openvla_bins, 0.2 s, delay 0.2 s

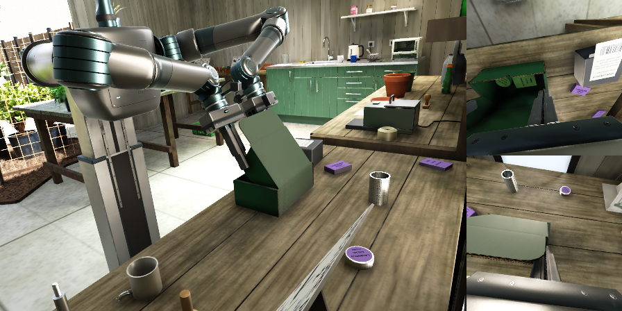R 32 24 859, 44 90 2, -61 32 -72, 2. L 150 -39 1000, 44 90 3, 60 -32 73, 2. Base. Camera 449, -9 -94 -34

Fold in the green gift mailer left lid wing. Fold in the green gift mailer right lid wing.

129 126 127 126 130 124 0 128 128 128 128 128 128 0 128 128 128
